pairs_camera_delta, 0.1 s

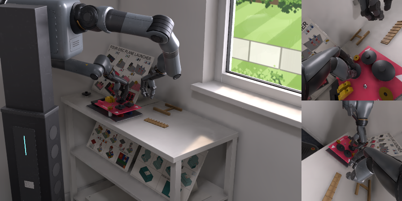R -11 -26 2146, -1 94 34, -69 -25 68, 21, tips 17 28 124, 25 66 125, 6 65 124, -13 40 66. L -155 -15 2282, -3 94 34, -86 15 -49, 6, tips 16 -33 124, 24 -56 124, 6 -57 125, -14 -43 56. Base. Camera 849, 0 -94 -34

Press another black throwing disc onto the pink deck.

R: position x=+0 y=+0 z=+0 grip=+1 thumb thumb_x=+0 thumb_y=+0 thumb_z=+0 index index_x=+0 index_y=+0 index_z=+0 middle middle_x=+0 middle_y=+0 middle_z=+0 ring ring_x=+0 ring_y=+0 ring_z=+0 | L: position x=+0 y=-1 z=+0 grip=-6 thumb thumb_x=+2 thumb_y=-14 thumb_z=-4 index index_x=+0 index_y=+6 index_z=-2 middle middle_x=+0 middle_y=+8 middle_z=-3 ring ring_x=+0 ring_y=+0 ring_z=+1 | base forward=+0 left=+0 turn_left=+0.0
